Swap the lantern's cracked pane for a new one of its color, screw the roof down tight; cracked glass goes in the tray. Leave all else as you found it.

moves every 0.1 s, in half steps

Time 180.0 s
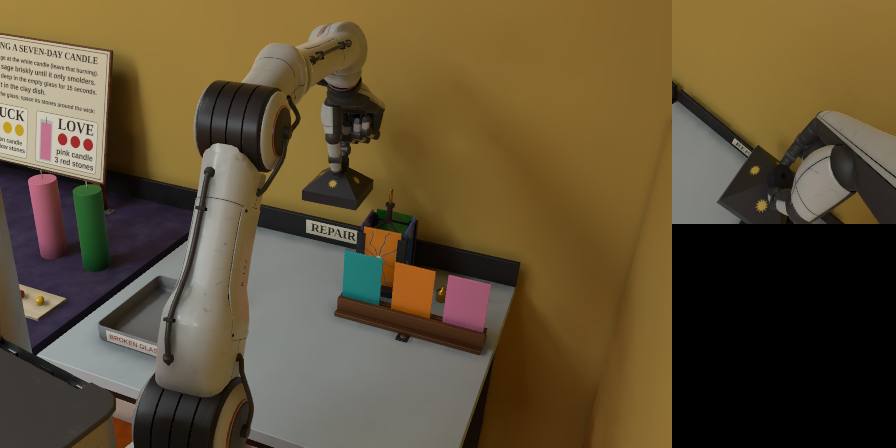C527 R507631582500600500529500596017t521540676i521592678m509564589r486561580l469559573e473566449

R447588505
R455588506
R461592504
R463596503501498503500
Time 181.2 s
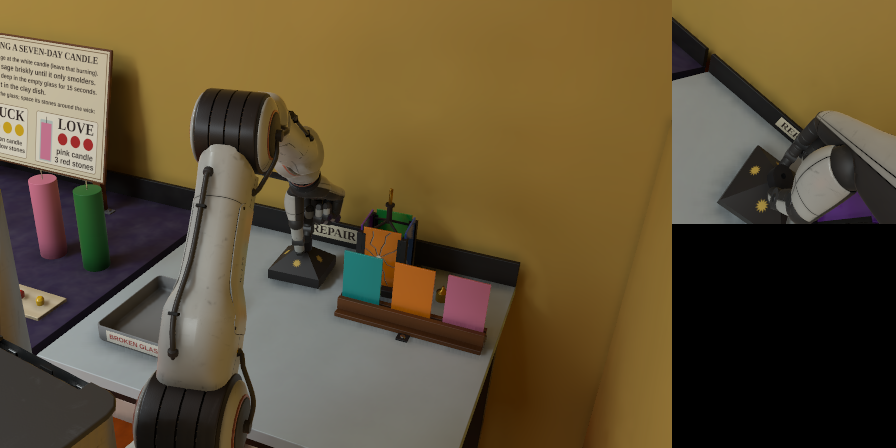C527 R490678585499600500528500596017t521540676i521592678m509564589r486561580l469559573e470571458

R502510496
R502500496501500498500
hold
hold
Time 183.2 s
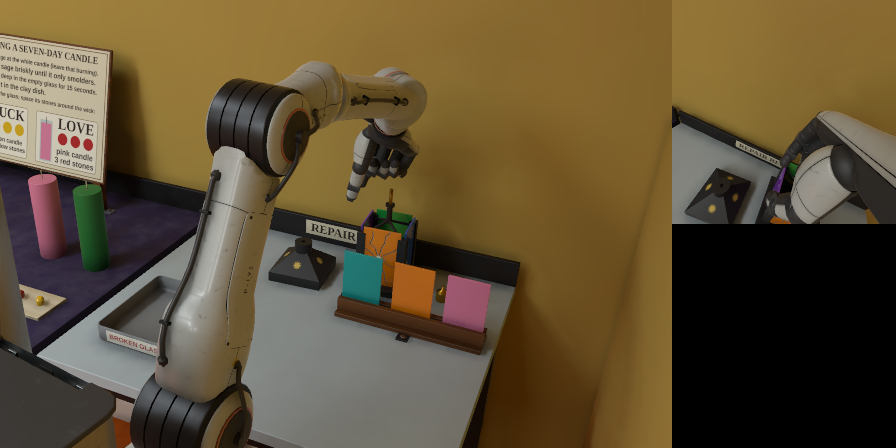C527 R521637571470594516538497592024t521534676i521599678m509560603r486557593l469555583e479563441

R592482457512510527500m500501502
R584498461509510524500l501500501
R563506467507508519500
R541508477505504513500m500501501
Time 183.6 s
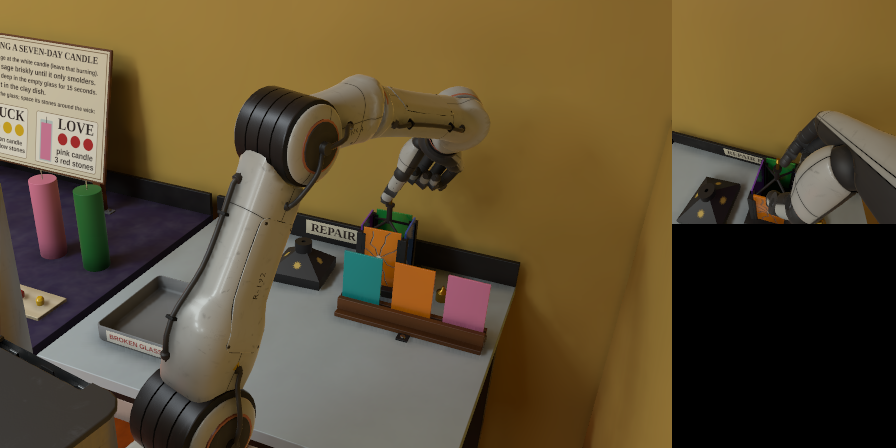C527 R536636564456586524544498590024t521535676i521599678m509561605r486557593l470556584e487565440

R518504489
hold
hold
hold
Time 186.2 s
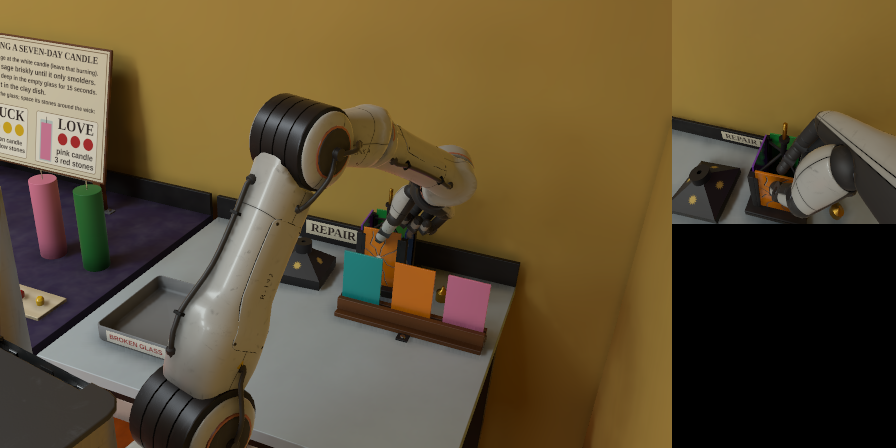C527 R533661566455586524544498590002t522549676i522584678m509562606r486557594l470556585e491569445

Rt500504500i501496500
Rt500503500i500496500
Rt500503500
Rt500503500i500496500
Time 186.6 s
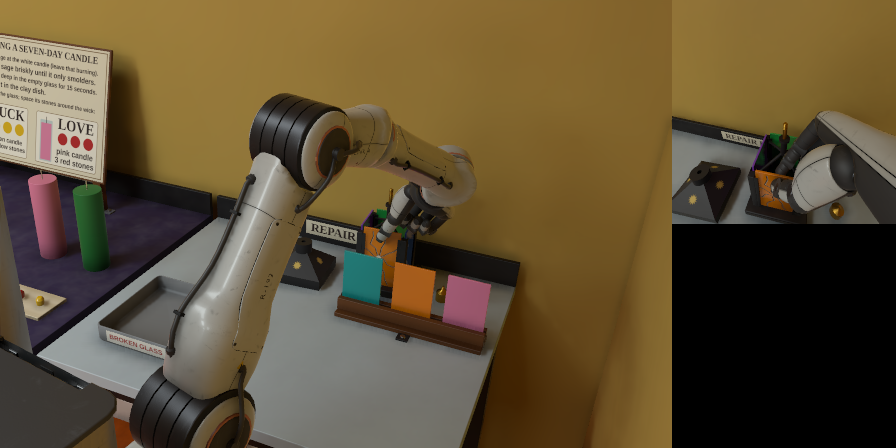C527 R533661566455586524544498590000t521554676i523579678m509562606r486557594l470556585e491569445

Rt500504500i500496500
Rt500499500i500497500
Rt501504498i501496498m500500499l500500499
Rt501509497i502491497m500499495r500500496l500500496
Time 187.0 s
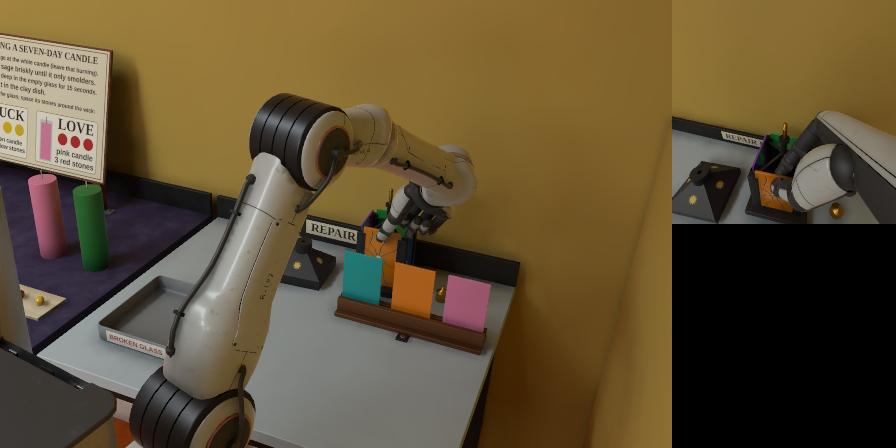C527 R533661566455586524544498590000t521554676i523576678m509562606r486557594l470556584e491569445

Rt501514495i502489495l501501496
R501496498t501513496m500500495r500500496l501501496
R501488498t501513496i501488496m500500495r499500496l501501496
R499476497i502488496r499500496
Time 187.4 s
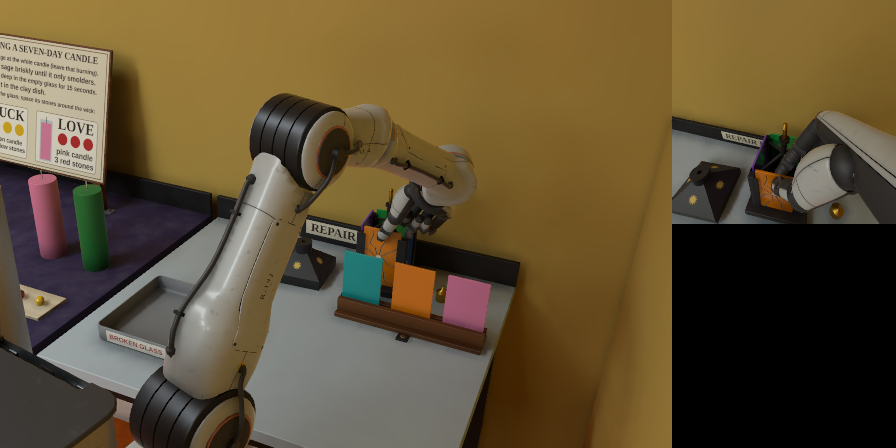C527 R533660566455586524544498590000t521556676i523576678m509561599r486557588l470557579e490569445

R499458497m500500496r500501496l500501497
R499444497m500500496r500501496l500501497
R499438497
R501436498m500500496r500501496l500501497
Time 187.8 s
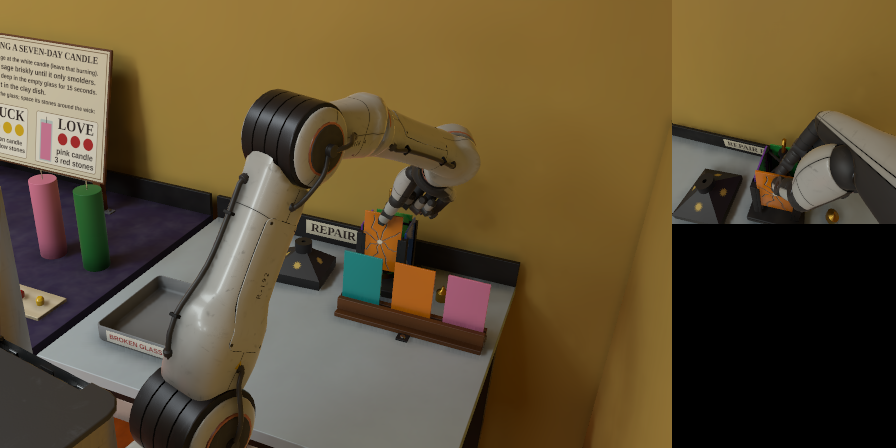C527 R533649566455586524545498589000t521556676i523576678m509561594r486558583l469558575e488567442

R501434498
R501434498m500501497r500501497l500501498
R499434497m500502498r499502498
R499438497
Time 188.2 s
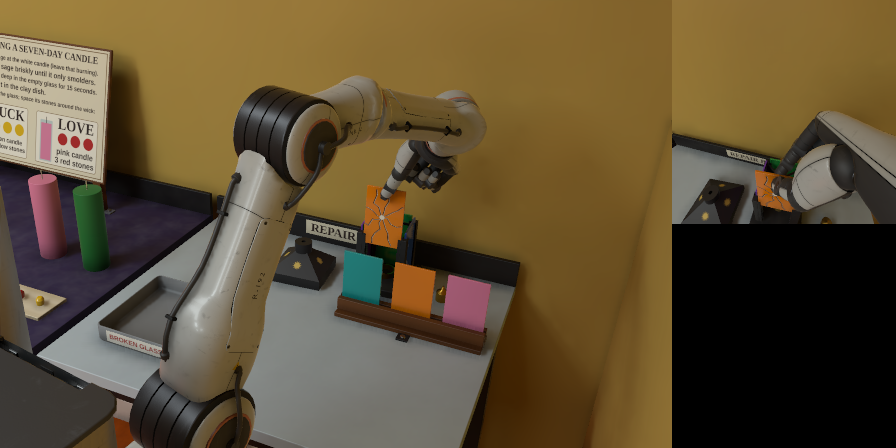C527 R533635566455586524545498589000t521556676i523576678m509563590r486559580l469559573e486565440

R498444499
R498454499
R499474497
hold
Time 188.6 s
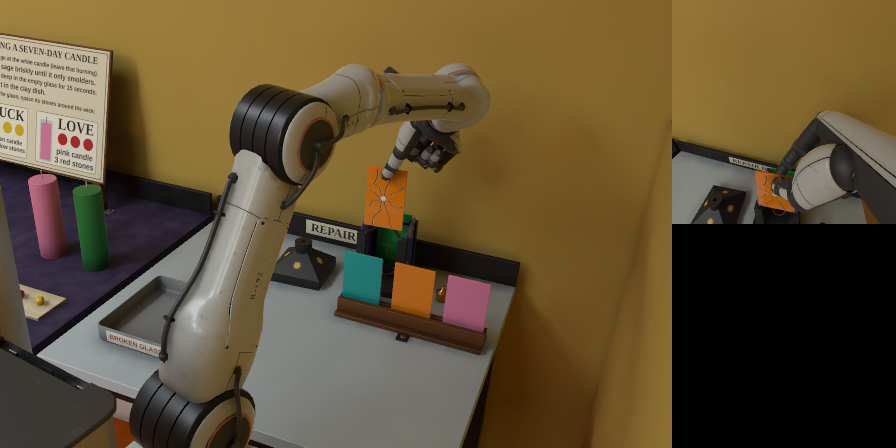C527 R533626566455586524545498590000t521556676i523576678m509564590r486560579l469559572e486564439

hold
hold
hold
R480496491497500501500
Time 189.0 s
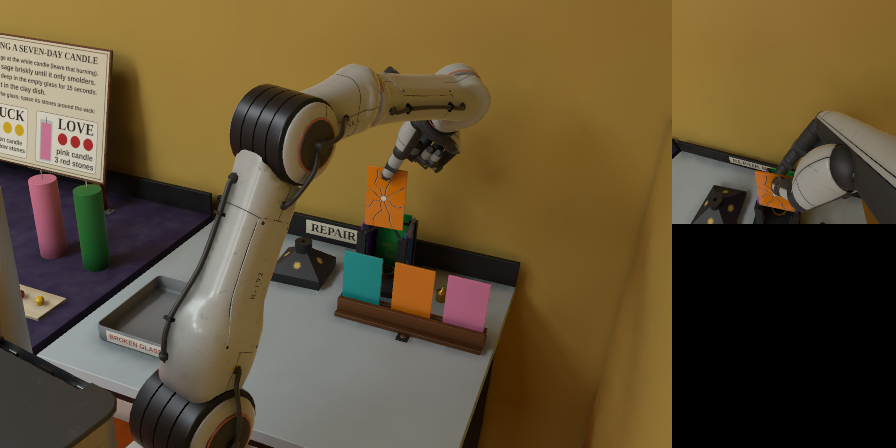C527 R533626566455586524544498590000t521556676i523576678m509564590r486560579l469559572e486564439

R455492484494502504500
R429488476491502505500
R414490472487500505500
R404494469485500504500
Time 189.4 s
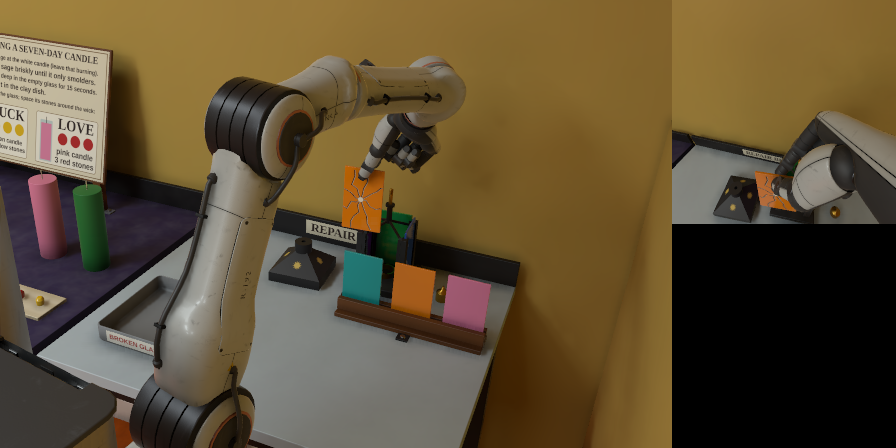C527 R519625561452586519546506589000t521556676i523576678m509564590r486560579l469559572e478561433

R403498467484502506500
R401502466484500506500
R401506466482500505500
R401510466481500507500
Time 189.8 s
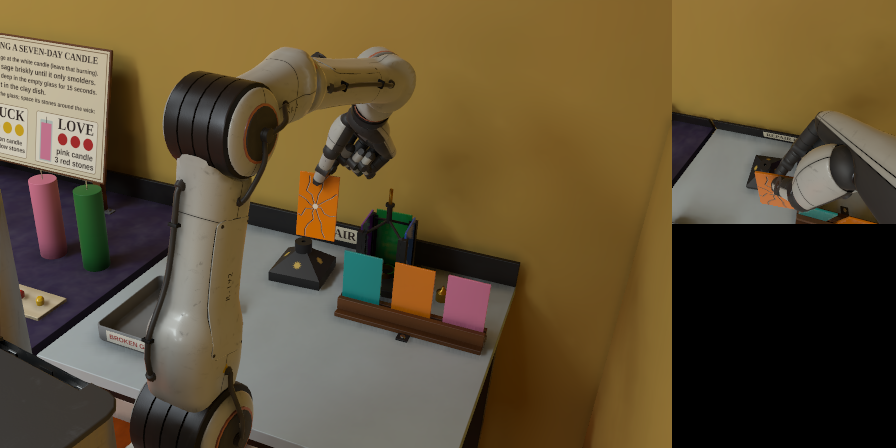C527 R497626554449586510547517587000t521556676i523576678m509564590r486560579l469559572e469557425

R401514466483500508500
R403516467483500508500
R404516469484500506500
R402518468484500506500
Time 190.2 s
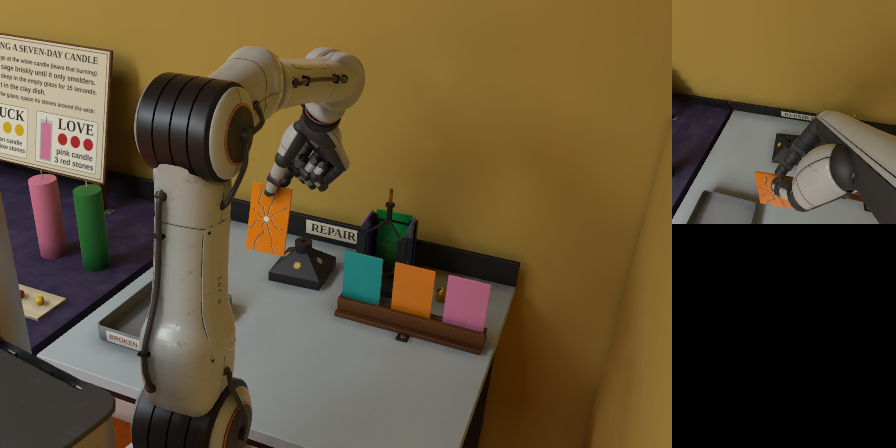C527 R475630546445584501547530583000t521556676i523576678m509564590r486560579l469559572e464556418

R403520467483500508500
R405524467483500508500t503512496m500500499r500501500
R407528468486500507500
R409532469486500507500
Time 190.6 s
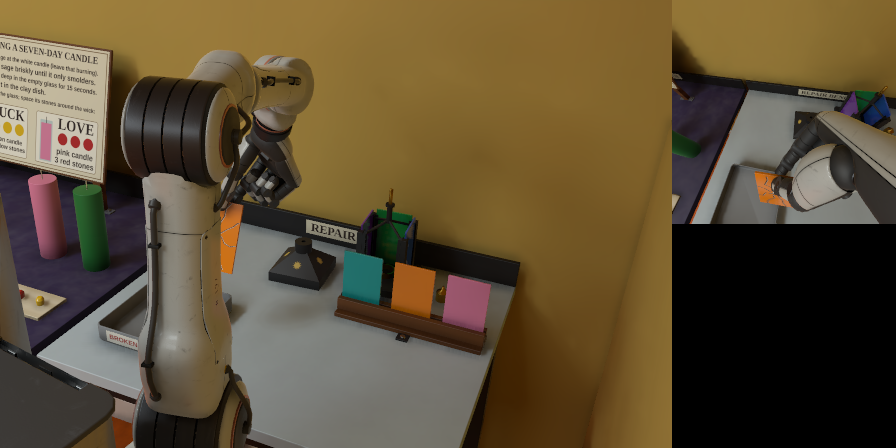C527 R453635539442581492546541579000t521556676i523576678m509564589r486561580l469559573e462556414

R409536467486500507500
R411544468486502507500
R417546471486502507500
R422552473486500507500
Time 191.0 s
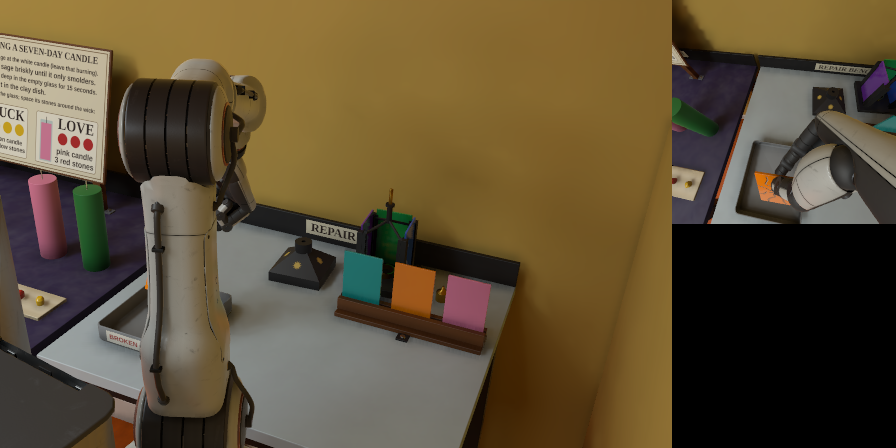C527 R433645532438577484545551573000t521556676i523576678m509564589r486561580l469559573e461556414

R434552476489500506500
R460550486
R489540495
R503522497
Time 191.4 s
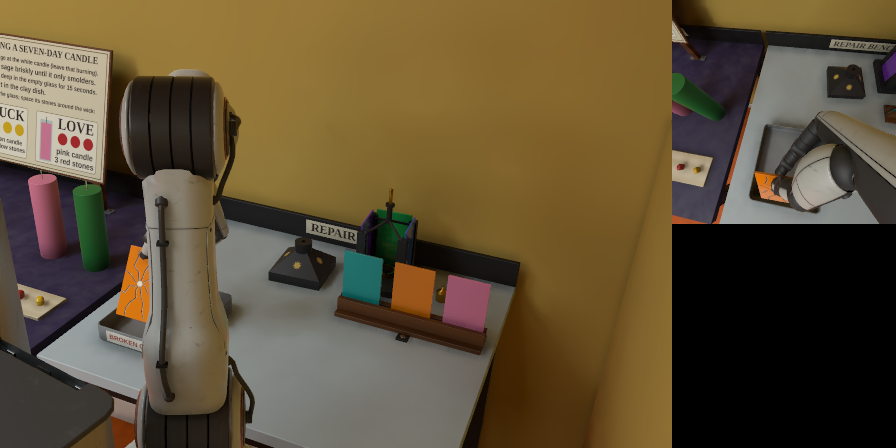C527 R423656529436575480544556570000t521556676i523576678m509564589r486561580l469559573e460556417

hold
hold
hold
hold
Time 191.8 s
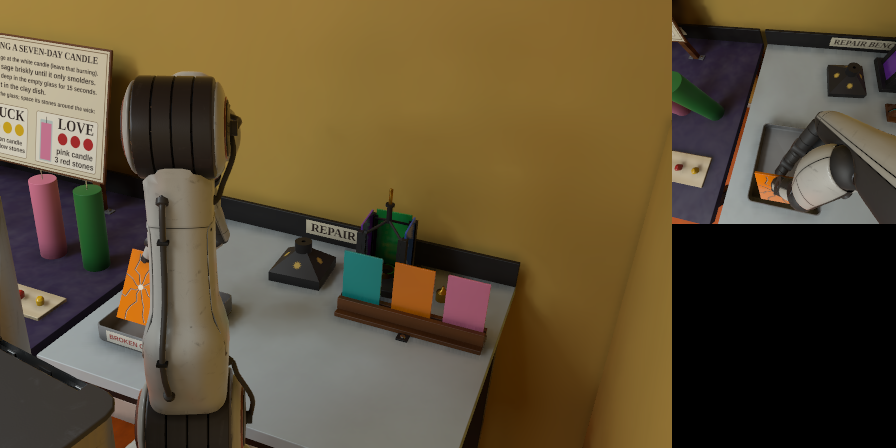C527 R423657529436574481544556570000t521556676i523576678m509564589r486561580l469559573e460556418

hold
hold
R503498499
hold
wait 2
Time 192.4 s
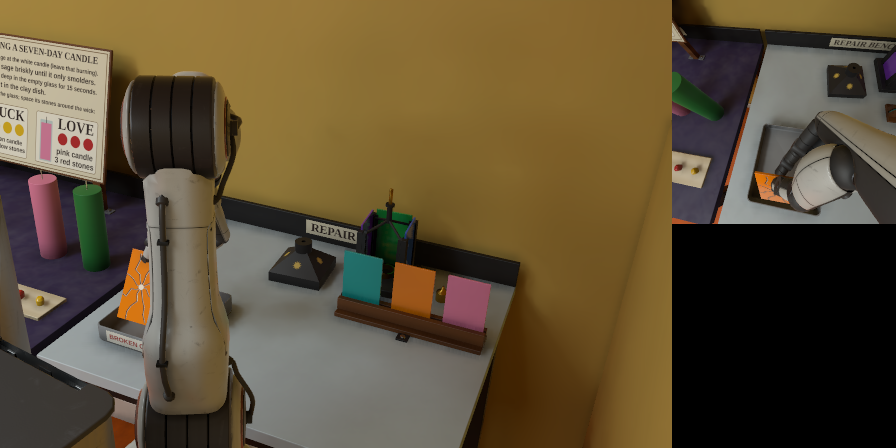C527 R423657529436574481544556570000t521556676i523576678m509564589r486561580l469559573e460556418

R498514505497502501500
R493530510
R493536506
R495534498502502501500
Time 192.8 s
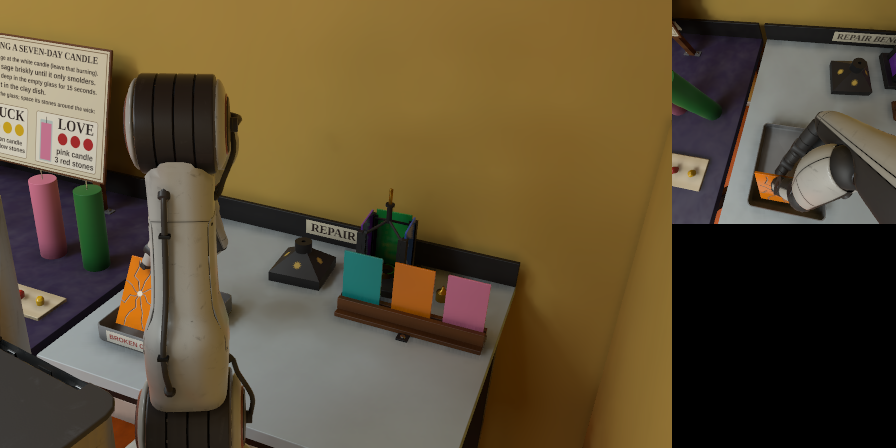C527 R422662531436574480544557569000t521556676i523576678m509564589r486561580l469559573e460556422

R497530492
R499526493
R505520504498500499500
R509518515496500500500
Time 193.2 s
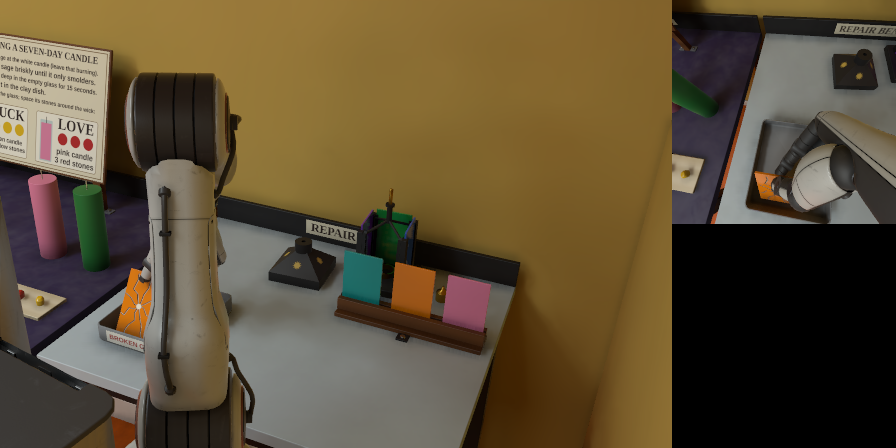C527 R421669530436574480544557569000t521556676i523576678m509564589r486561580l469559573e459557425

R513518524494500504500
R515520525494500504500
R513522524
R511522520
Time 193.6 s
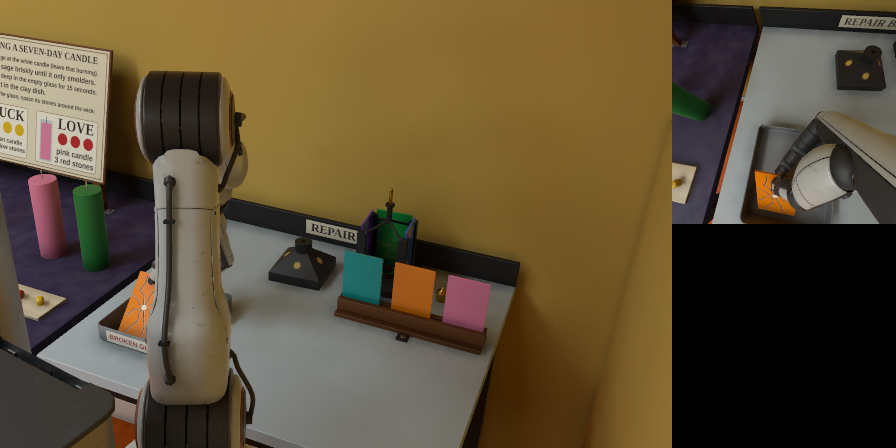C527 R424673535434572477543561567000t522556676i523576678m509564589r486561580l469559573e460559434

R510522516500502500500
R508522512
R506522511
R504520511
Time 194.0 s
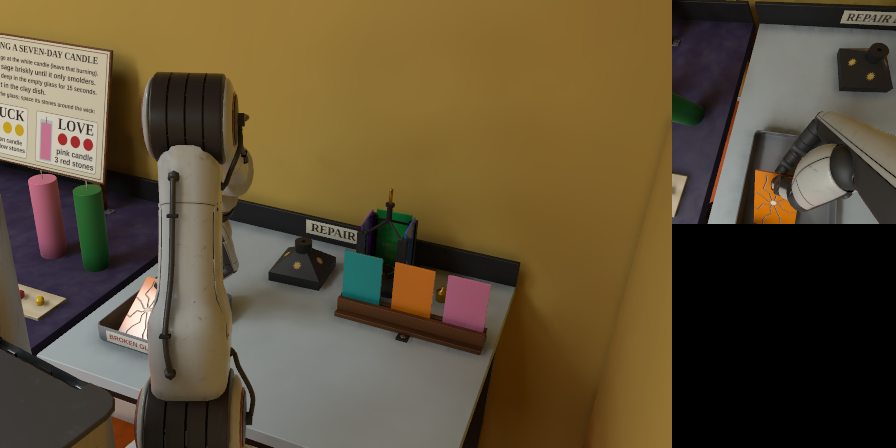C527 R425678539434572477543561566000t522556676i523577678m509564589r486561580l469559573e460561440

R506518507503500499500
R505512504505500498500
R502506501
R501502498
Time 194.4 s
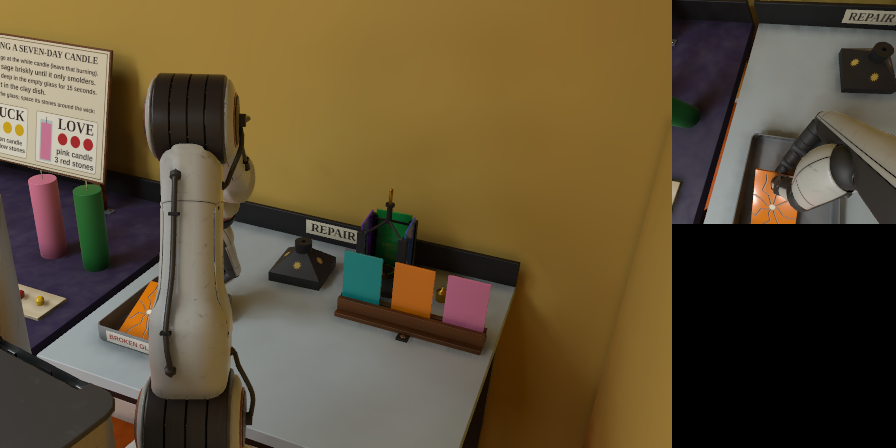C527 R426682541434572478543560567000t523557676i523578678m509564589r486561580l469559573e460562442

hold
hold
R501500498503500499500t501508498i502489496
R501502498t500503499i500496499
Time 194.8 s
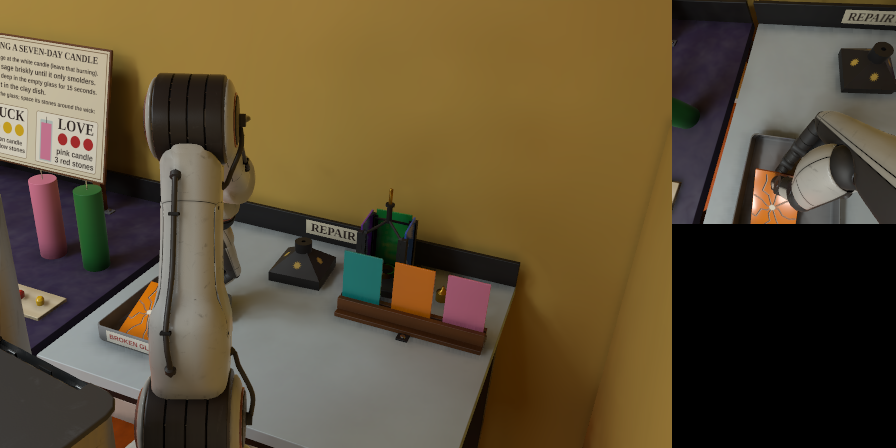C527 R426682541435572478544560567000t523557676i523578678m510564589r486561580l469559573e460562442

R501504498506500496500t500499500i500501500
R501506498511500496500t500498500
R501506498513500495500t500498500i500501499
R502508501513502495500t500497500i500501499
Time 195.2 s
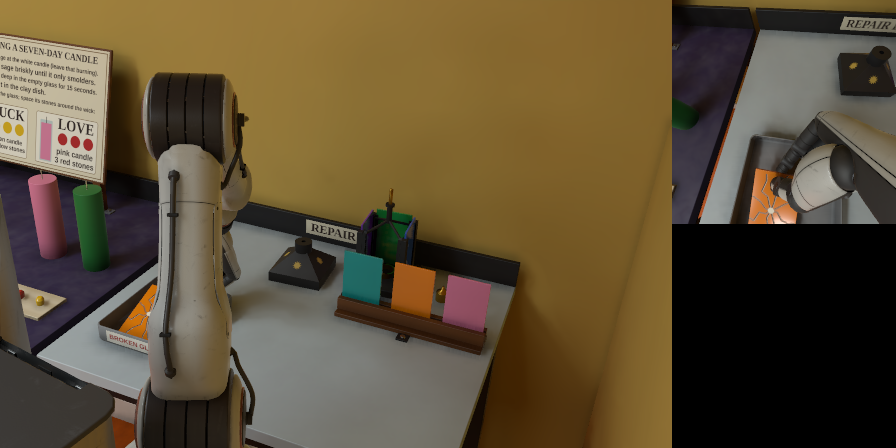C527 R426684542436575482545555570000t523555676i523581679m510564589r486561580l469559573e459561440

R502508501513502495500t499494500i499505499m500499502r500499502l500499502
R501506498513500495500t499491500i499506499m500500503r500498506l500500504
R502504496511500494500t499493501m499498510r500498505l501497507
R501504498509500495500t499497501m499499506r500498509l502496506
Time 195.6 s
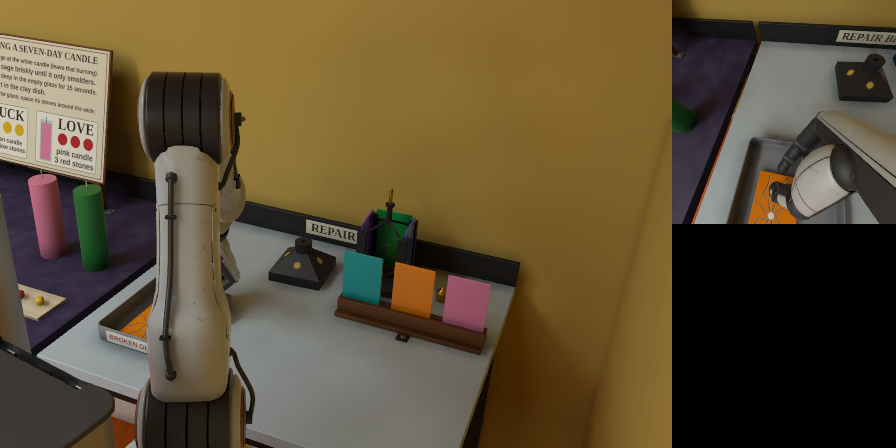C527 R427686542440579490547546576007t522547676i522587678m509563594r486559585l469558577e459560438

R503502503i500500501m500497507l501498506
R506500507t500501500i500498500m500498505r500499507l501499504
R507496510i500498500m500499505r500500503
R505490509r500500502l500500502
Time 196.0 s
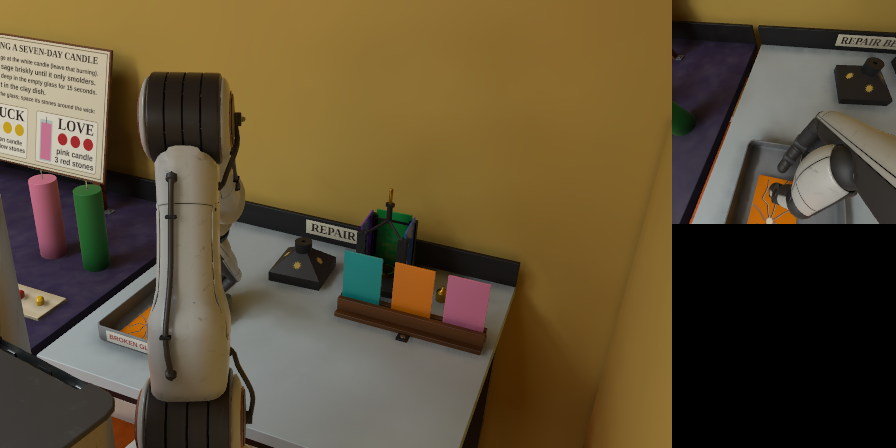C527 R427687544440580491547544576005t521546677i522587678m509559601r486557592l470555583e459560438

R503472503i500499500m500501502
R503454499m500501502l500500501
R511432496503500499500m500501502
R522422495503500499500m500501502
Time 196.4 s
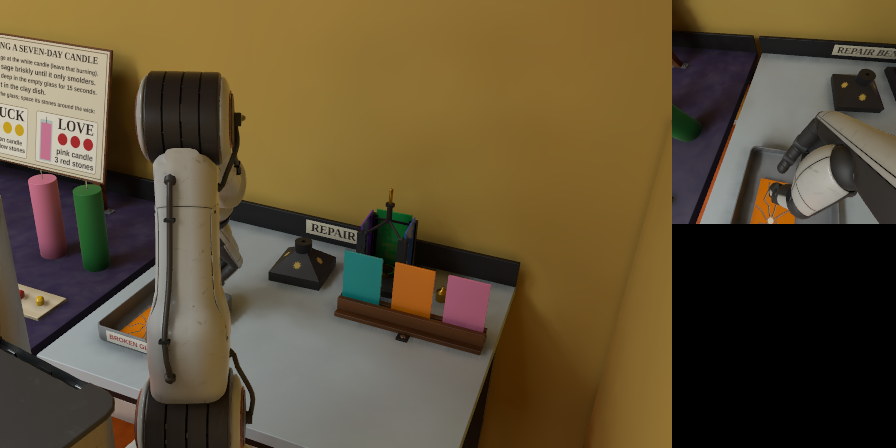C527 R428679545440580492547543577005t521547676i522586678m509560604r486557593l469555584e459559433

R547428493505500498500
R573442489506498496500
R587452487508498497500
R594454488508498497500
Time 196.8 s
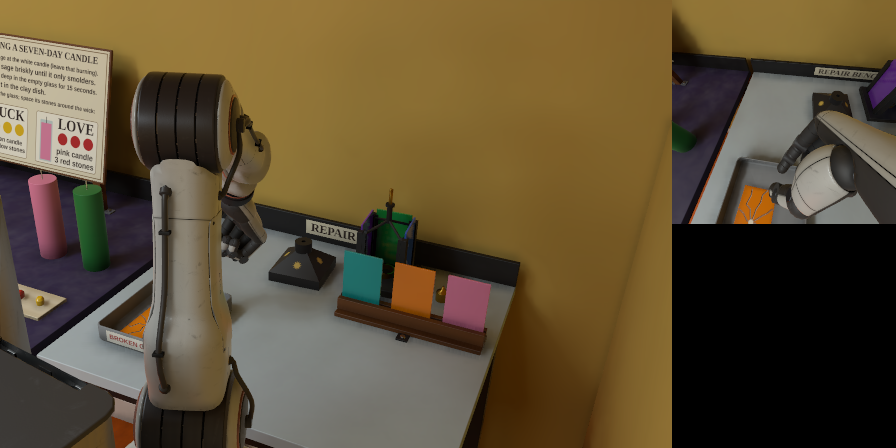C527 R440665544442581496548539579005t521547676i522586678m509561605r486557594l469555584e462557423

R594462486509498495500
R597468485509500495500
R597474485509500495500
R599476486509498495500
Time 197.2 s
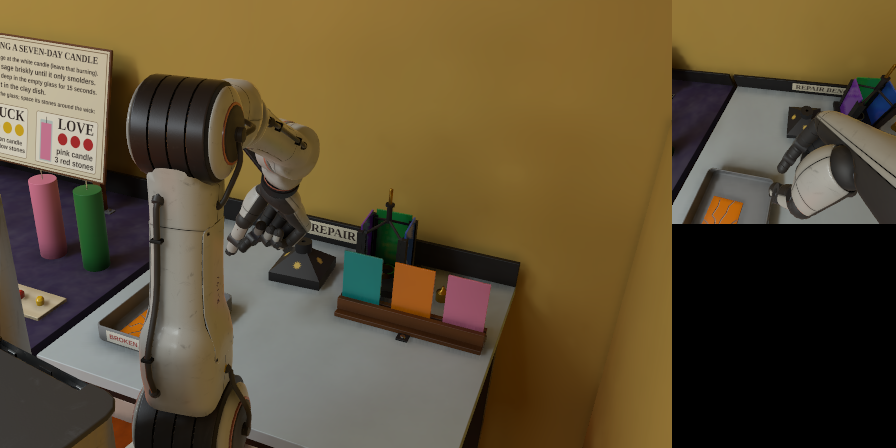C527 R464657541445583502549531582005t521547676i522586678m509561605r486557594l469555584e463556417

R599482486509498495500
R599486486511500496500
R597488485511500496500
R599488486510500493500
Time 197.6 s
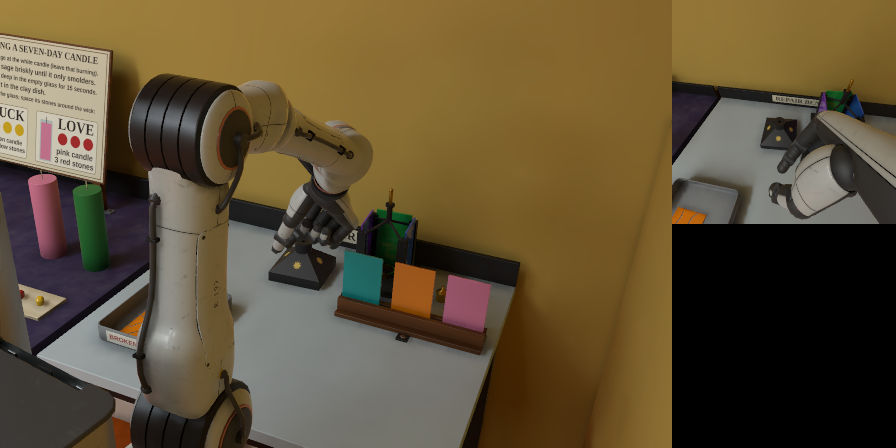C527 R486653538447584508549523584005t521547676i522586678m509561605r486557594l469555584e464556416

R601488487510500493500
R599490486509500495500
R597492485509500495500
R599492486511500494500
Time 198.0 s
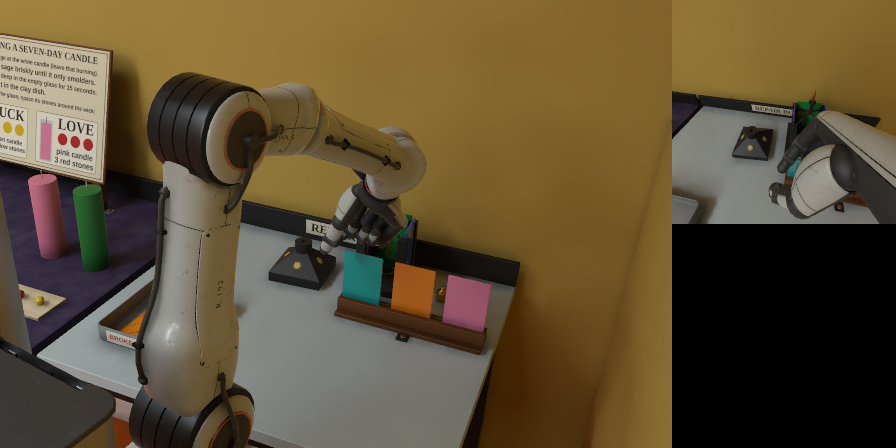C527 R505651536450585513549516585005t521547676i522586678m509561605r486557594l469555584e469556419

R599494486511500494500
R599498486509500495500
R599500486509500495500
R599502486511500494500
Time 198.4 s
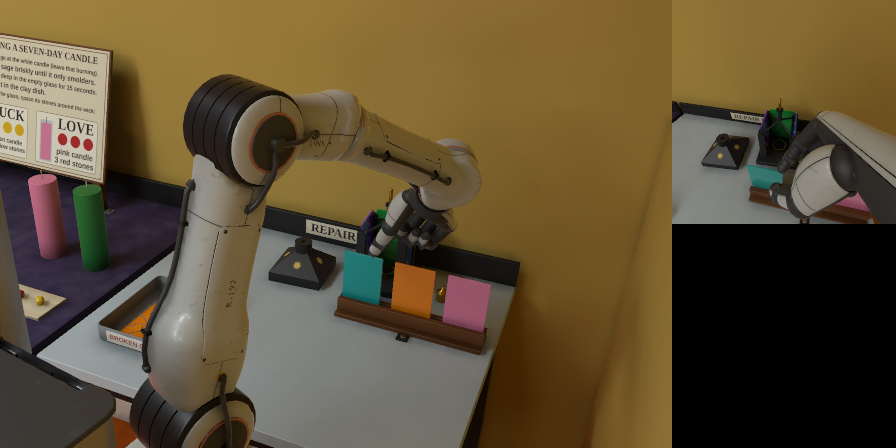C527 R531651533453586520549507587005t521547676i522586678m509561605r486557594l469555584e477558424

R593504485511500494500
R585506486509500495500
R564506490506500496500
R543504493
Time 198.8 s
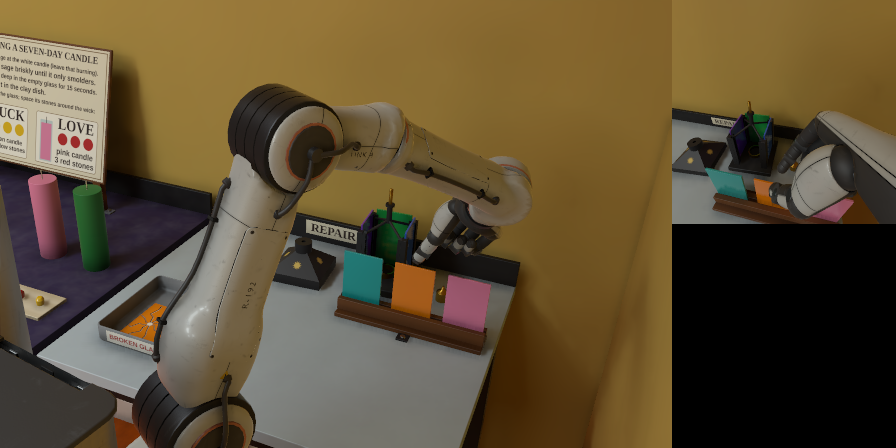C527 R549652531455586525548499588005t521547676i522586678m509561605r486557594l469555585e487562428

R520500496503502499500
R505498498
hold
hold
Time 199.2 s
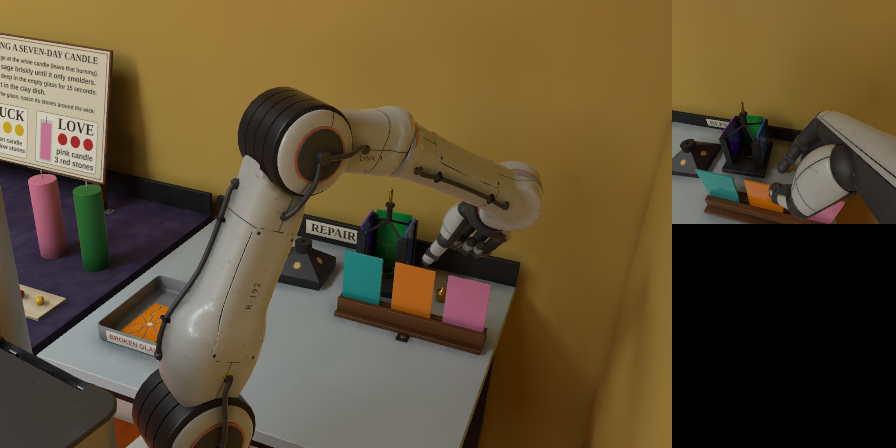C527 R552652531456586527549498587005t521547676i522586678m509561605r486557594l469555584e489562428

hold
R496498498
R494498499
hold
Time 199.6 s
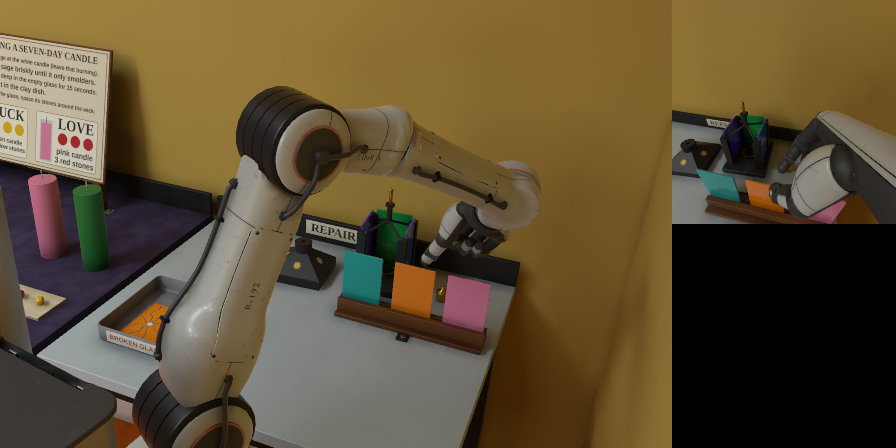C527 R552652531456586527549498587005t521547676i522586678m509561605r486557594l469555585e489562428

hold
hold
R492514498
R484530501
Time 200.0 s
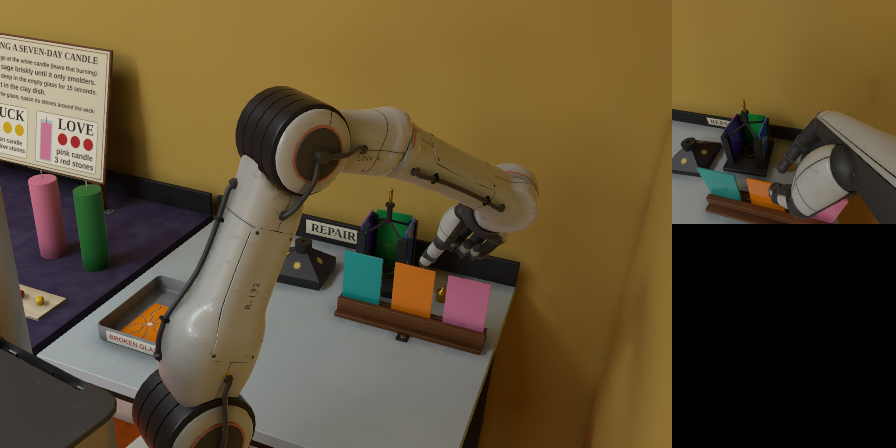C527 R551655531456586526549498587005t521547676i522586678m509561605r486557594l469555585e488562428

R480536504
R481532507
R484528506501502498500
R487524505
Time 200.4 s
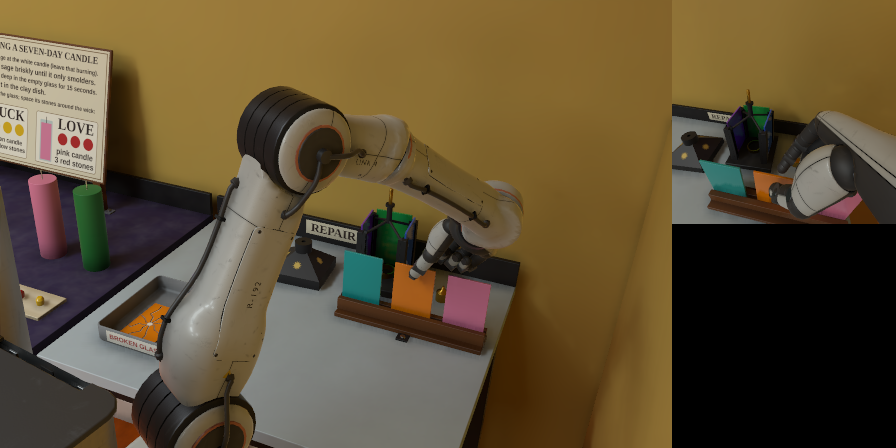C527 R547661532456586527549498587005t521547676i522586678m509561605r486557594l469555585e489562430

R492512503
R496504500
hold
hold
Rt500502500i500498500
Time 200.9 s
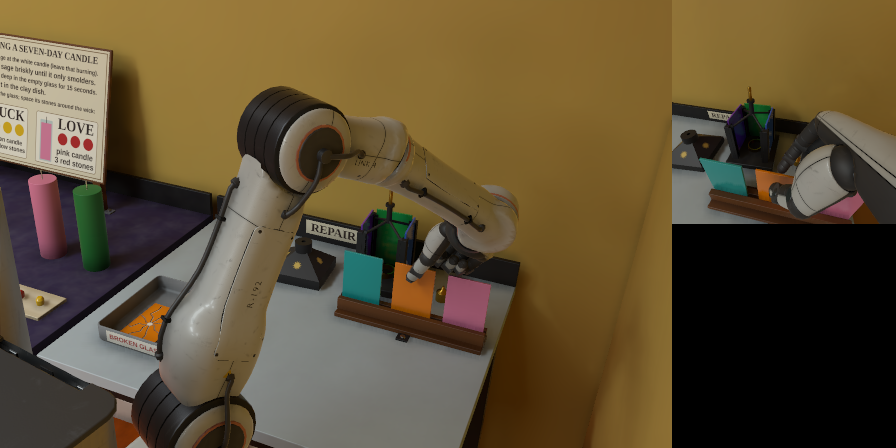C527 R546663533456586527550498587005t521547676i522586678m509561605r486557594l469555585e489563430

Rt500504500i500496500
Rt500504500i500496500
Rt500504500i501495500
Rt500504500i501495500
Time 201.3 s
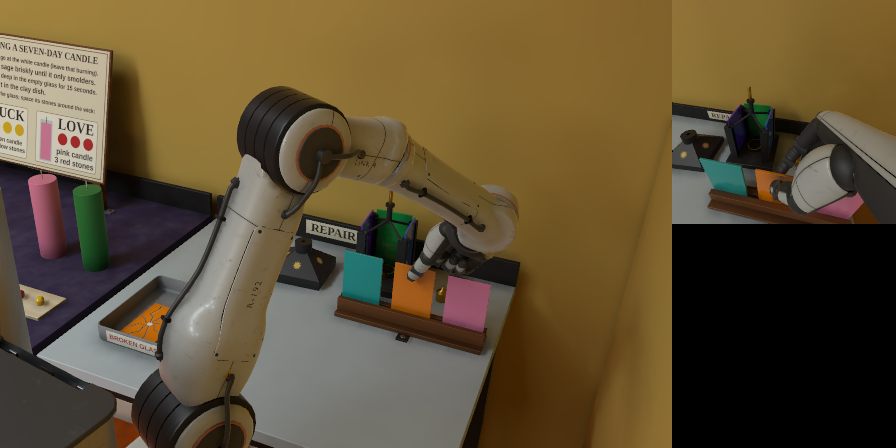C527 R546663533456586527550498587000t522552676i523581678m509561605r486557594l469555585e489563430

Rt500504500i501495500
Rt500504500i500495500
Rt500504500i500495500
Rt500501499i500498499
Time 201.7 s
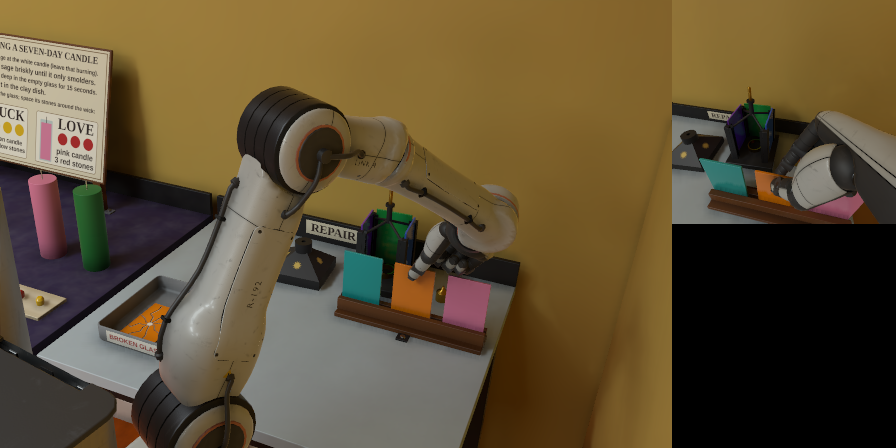C527 R546663533456586527550498587000t522555677i523577679m509561605r486557594l469555585e489563430

Rt500506498i501493497m500501498r500500498l501500498
Rt501512496i502489496m500499495r500500496l501501496
Rt501514495i502488495m500500495r500500496
R499494497t501513496i502487496m500500495r500500496l501501496
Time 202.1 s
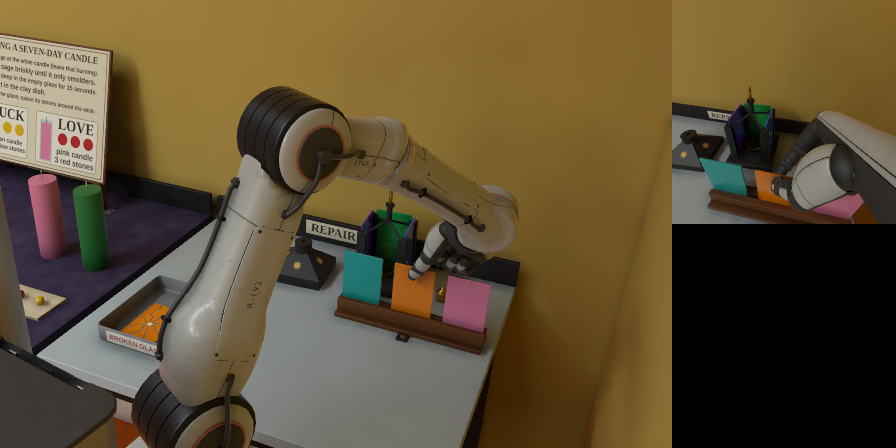C527 R546663533456586527550498587000t521556676i523576678m509561600r486557590l470556581e489563430

R499486497i502487495m500500495r500500496l501501497
R499474497m500500496r500501496l501501497
R498462499m500500496r500501496l500501497
R498452499m500500496r500501496l500501497
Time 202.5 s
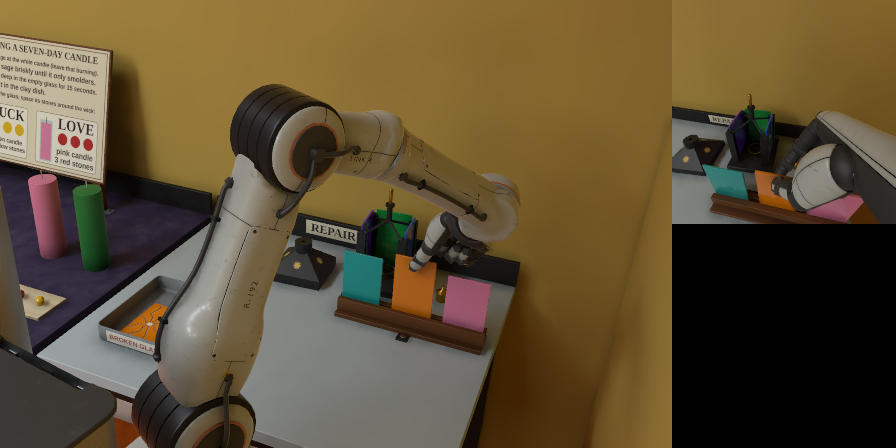C527 R546657533457586527550498587000t521556676i523575678m509562595r486558585l470558576e487562429

R499452497
R501460498m500501496r499501496l500501497
R499476497
R498492499
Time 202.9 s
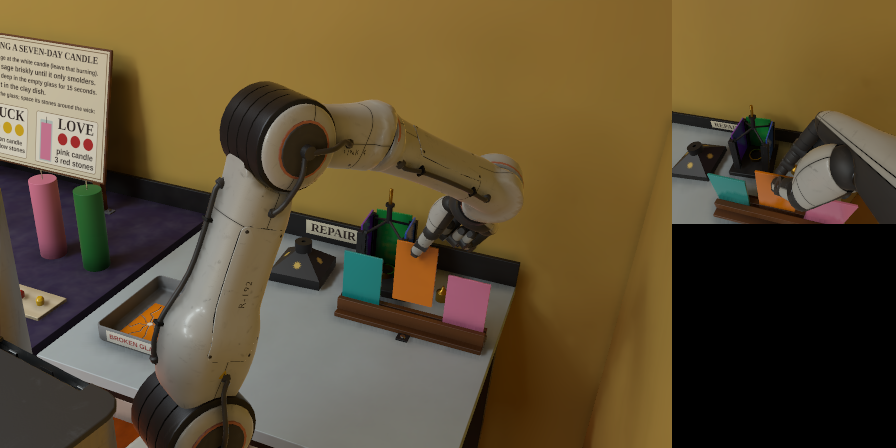C527 R546651533457586527550498587000t521556676i523575678m509563590r486559581l469559573e485561427

Rm500502498r500502499l500501499
hold
R499494497
R499474497
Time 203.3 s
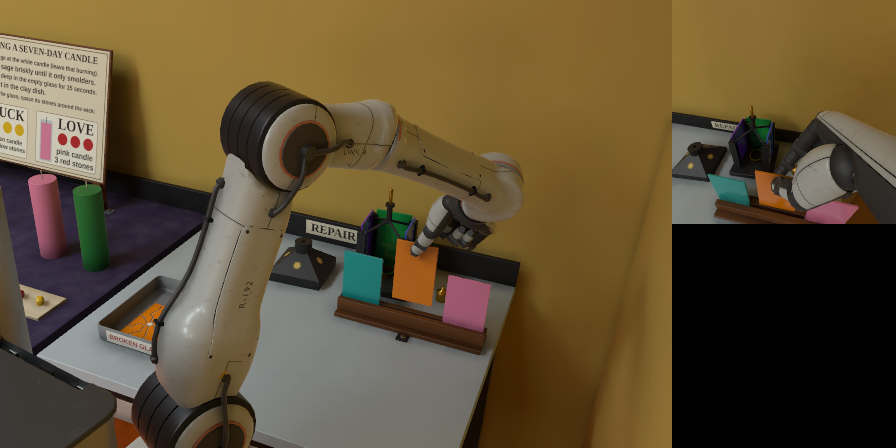C527 R546650533456586527550498587000t521556676i523575678m509565589r486560580l469560572e485561427

R501452503
R508442530499498497500
R514442561497498497500
R514442581495498496500
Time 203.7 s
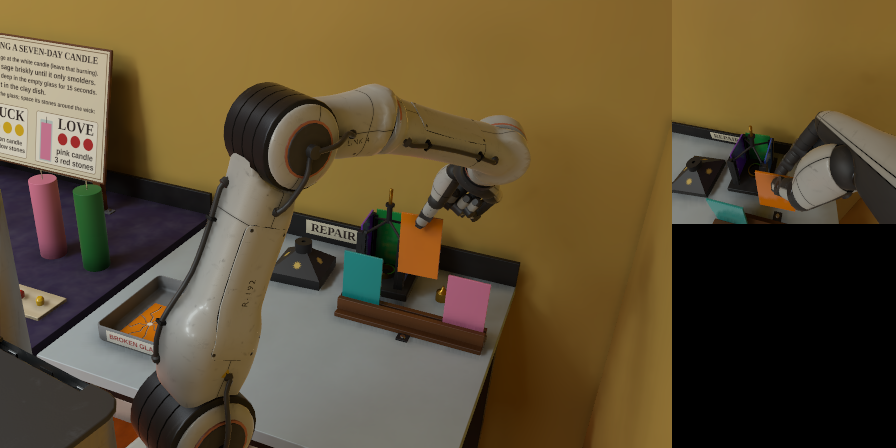C527 R548639540457587526549498587000t521556676i523575678m509565589r486560580l469560572e485561429

R505442586496498494500
R479438579497498492500
R451436568497498492500
R430434556497498492500
